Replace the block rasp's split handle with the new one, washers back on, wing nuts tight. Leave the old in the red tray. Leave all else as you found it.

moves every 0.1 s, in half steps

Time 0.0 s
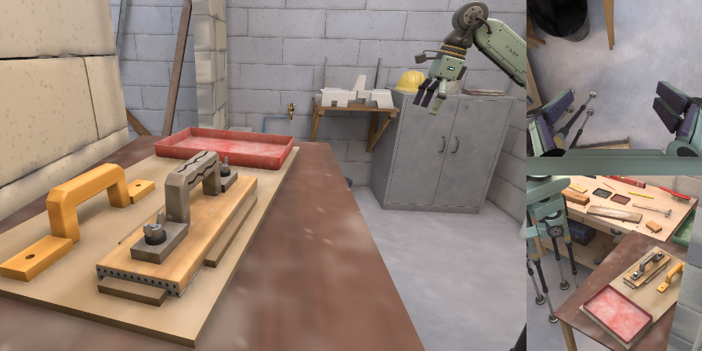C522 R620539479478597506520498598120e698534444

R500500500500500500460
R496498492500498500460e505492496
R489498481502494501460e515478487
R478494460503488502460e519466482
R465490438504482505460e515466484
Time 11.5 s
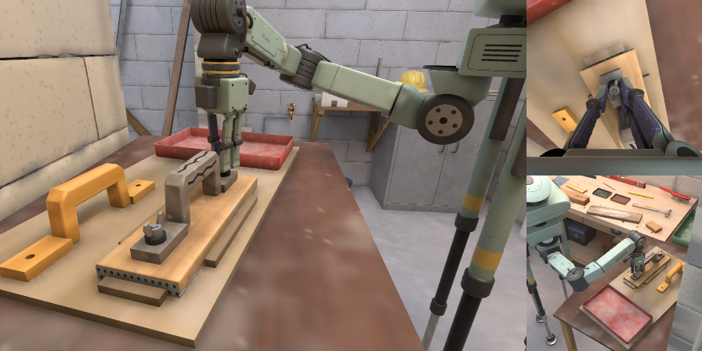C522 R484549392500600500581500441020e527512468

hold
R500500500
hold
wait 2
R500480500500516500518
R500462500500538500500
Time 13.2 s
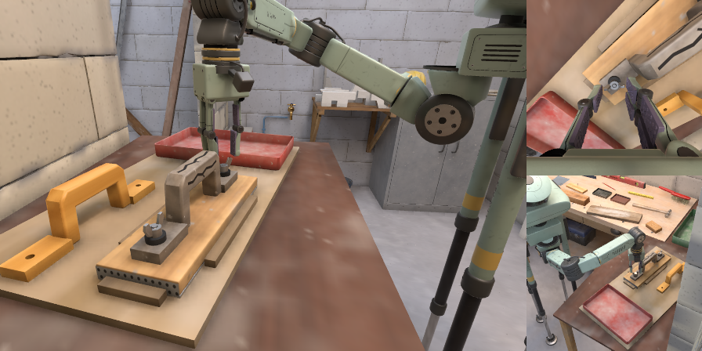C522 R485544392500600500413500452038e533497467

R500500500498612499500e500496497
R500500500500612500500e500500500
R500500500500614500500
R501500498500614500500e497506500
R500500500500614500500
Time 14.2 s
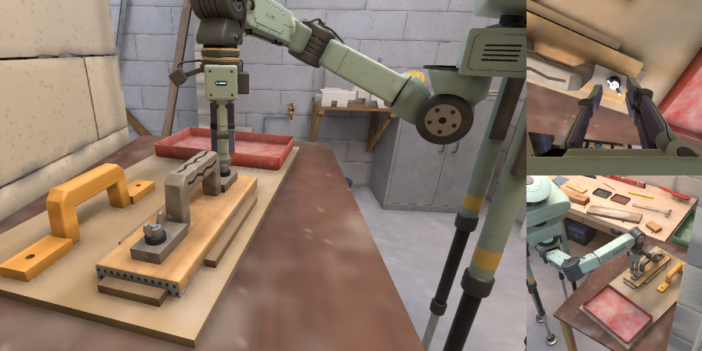C522 R485544392500600500488500599038e533497467

R498500499500612500500e500502500
R498500499500614500500
R500502500500614500500e497504500
R500500500500614500500e499502502
R500500500500612500500e499504502
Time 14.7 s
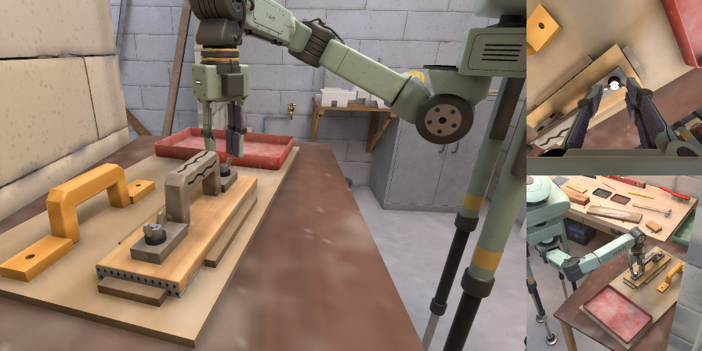C522 R484544392500600500584500555038e533497467

R499500502500614500500e500500500
R500500500500614500500
R500502500500606500500
R500506500502568501500
R500514500
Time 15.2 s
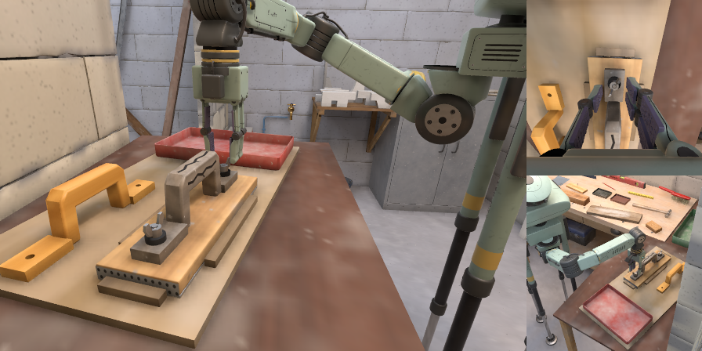C522 R485544392500600500597500477038e534493467

R500524500
R500528500
R502518501
R500506500
hold
hold
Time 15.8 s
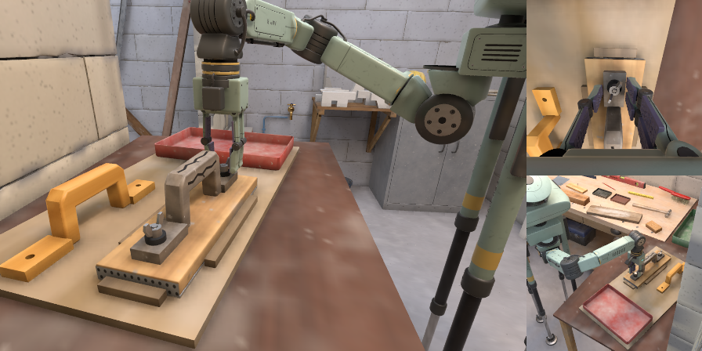C522 R484549392500600501597500476038e534495467

R500500500498454499462e492520504
R500500500500408500500
R499500502500388500500
R500500500500384500500
R498500499500386500500e486536502
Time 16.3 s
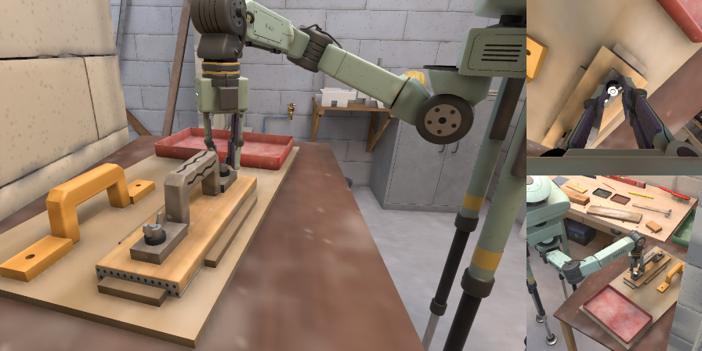C522 R485549393500600500588500547022e531501468

R498500496500382500500
R501500498500382500500
R503500500500384500500
R503498500500386500500e496510499
R503498500500384500500e500498500
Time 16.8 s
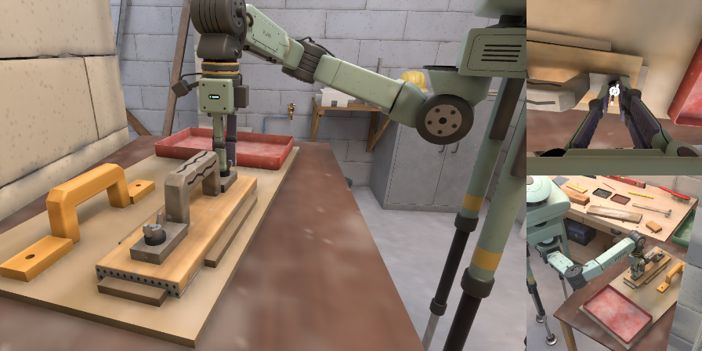C522 R484549392500600500503500600014e529508468

R503498500500384500500
R502498501500384500500e500498500
R502498501500384500500e501494498
R502498501500384500500
R502498501500386500500e500500500
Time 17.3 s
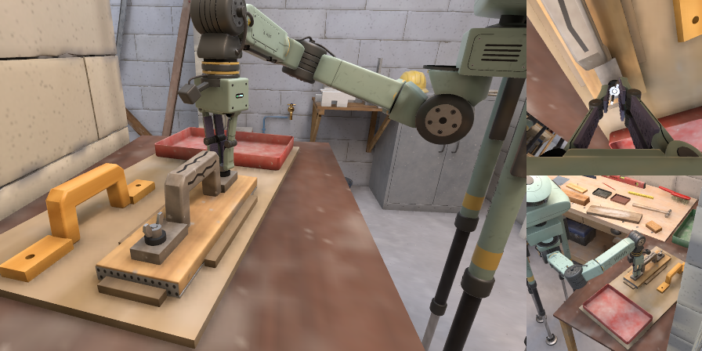C522 R485549392500600499415500552014e529508468

R502498501500386500500e503492500
R502498501500384500500
R500498500500386500500e500500500
R500498500500384500500e501492498
R499498502500386500500
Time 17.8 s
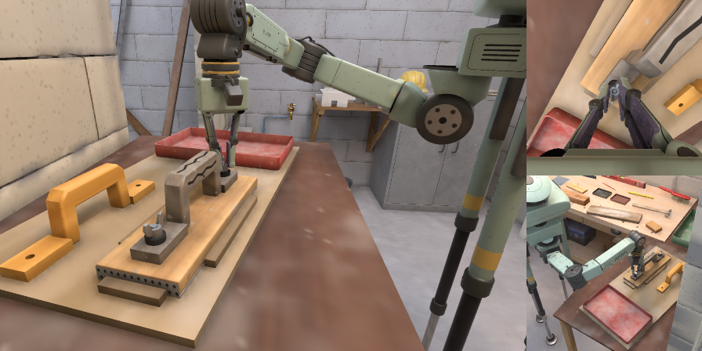C522 R485549392501600500412500453014e529508468

R499498502500386500500e500500500
R499498502500382500500e501494498
R500498500500386500500
R500498500500384500500e500500500
R500498500500384500500e503490500
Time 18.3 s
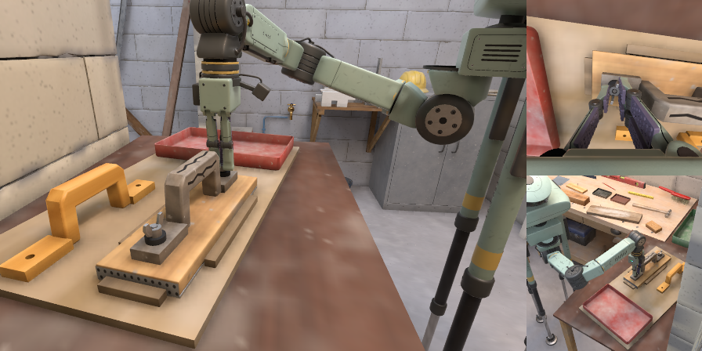C522 R485549392500600500496500400014e529508468

R500498500500384500500
R500498500500386500500
R500498500500390500510
R500498500500426500506
R500500500500464500500
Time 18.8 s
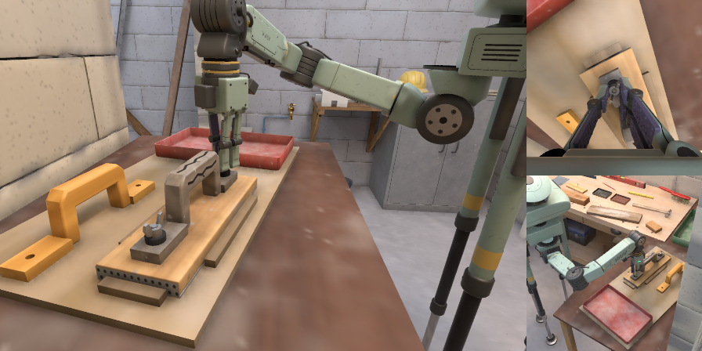C522 R485549392500600500578500437020e528511468

hold
R499502502500498500500
hold
hold
hold
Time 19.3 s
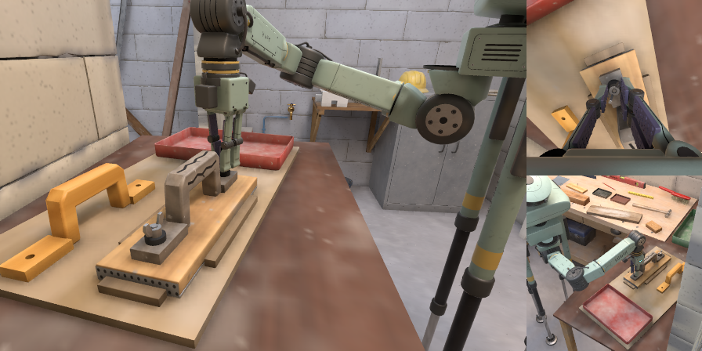C522 R485549392500600500581500441020e527511468

R500500500
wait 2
R500480500500516500518
R500464500500538500500
R500470500500570500500
R500488500500596500500
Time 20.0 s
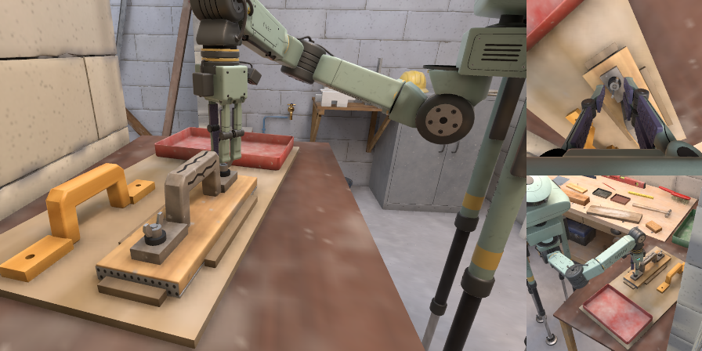C522 R485544392500600500562500421035e528507467

R500500500500608500500
R500500500500612500500
R500498500499616502500
R500500500499614502500
R502500501500612500500
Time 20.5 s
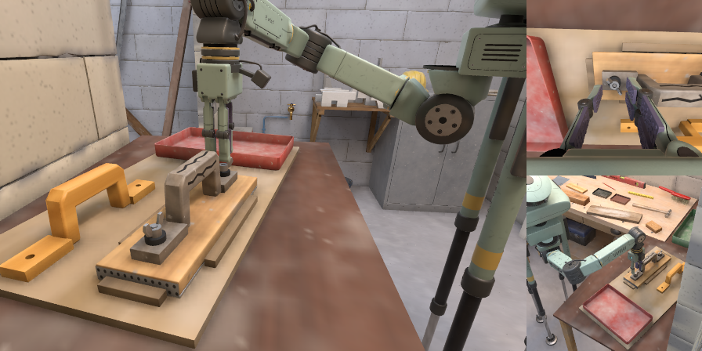C522 R484543392500600500476500403038e531500468

R500500500500614500500
R500500500500612500500e506490499
R501500498500612500500
R500500500498614499500e499506502
R500498500499612502500e499502502
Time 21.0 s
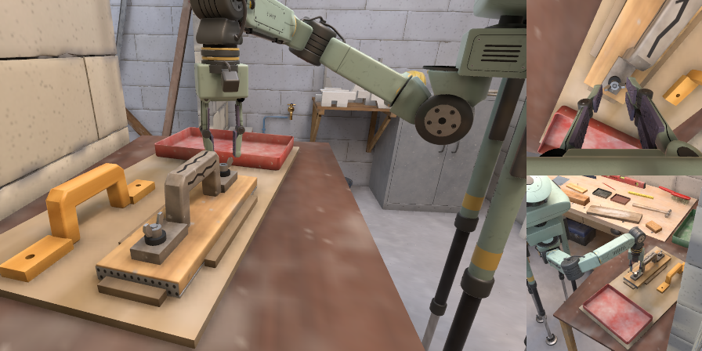C522 R485543392500600500402500479038e533497467

R500500500500614500500e498506503
R500500500500612500500e500500500
R500500500500614500500e501496498
R500500500500614500500e500502500
R500500500500612500500
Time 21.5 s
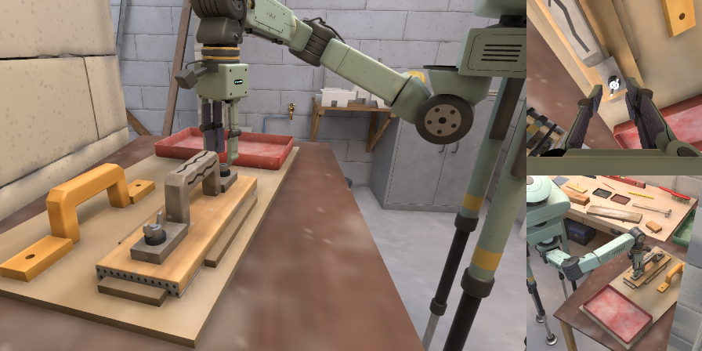C522 R485543392500600500432500574038e533497467

R498502499500612500500e497504500
R500500500500614500500e498500499
R500500500500614500500e497504500
R500500500500614500500e500500500
R498500499500614500500e501496498
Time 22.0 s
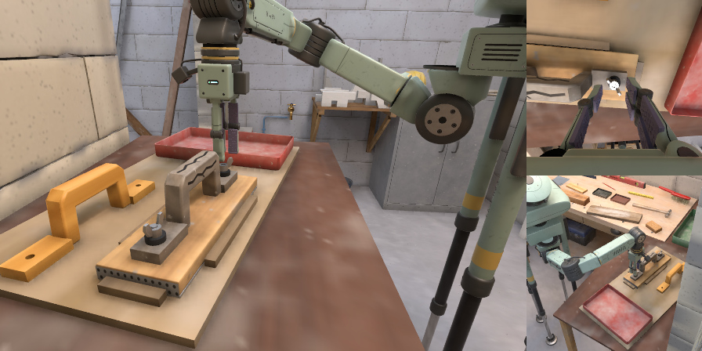C522 R485543392500600500528500596038e533497467

R500500500500614500500e500502500
R500500500500612500500
R500500500500614500500e497504500
R499498502500612500500e500500500
R500500500500610500500
